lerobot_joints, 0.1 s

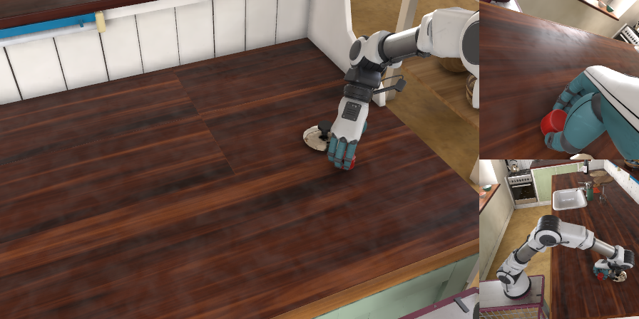R joints 110 38 15 91 16 80 -143, 249 -616 22, 0 0 -100, 76 66 0, 31, tips 15 23 124, 21 70 125, 4 69 125, -12 63 122. Camera 824 108 828, -29 -68 -67, -92 39 0
{"j1.pos": 109.6, "j2.pos": 38.0, "j3.pos": 15.1, "j4.pos": 91.4, "j5.pos": 15.8, "j6.pos": 79.9, "j7.pos": -143.1, "grip.pos": 32, "thumb_x.pos": 15.4, "thumb_y.pos": 23.4, "thumb_z.pos": 124.3, "index_x.pos": 20.9, "index_y.pos": 69.9, "index_z.pos": 125.4, "middle_x.pos": 4.1, "middle_y.pos": 68.7, "middle_z.pos": 125.2, "ring_x.pos": -12.3, "ring_y.pos": 63.4, "ring_z.pos": 121.6}

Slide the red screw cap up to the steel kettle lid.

{"j1.pos": 109.6, "j2.pos": 38.0, "j3.pos": 15.1, "j4.pos": 91.4, "j5.pos": 15.8, "j6.pos": 79.8, "j7.pos": -143.1, "grip.pos": 16, "thumb_x.pos": 15.3, "thumb_y.pos": 29.1, "thumb_z.pos": 123.6, "index_x.pos": 21.2, "index_y.pos": 67.7, "index_z.pos": 125.4, "middle_x.pos": 4.1, "middle_y.pos": 68.4, "middle_z.pos": 125.7, "ring_x.pos": -12.3, "ring_y.pos": 63.4, "ring_z.pos": 121.6}
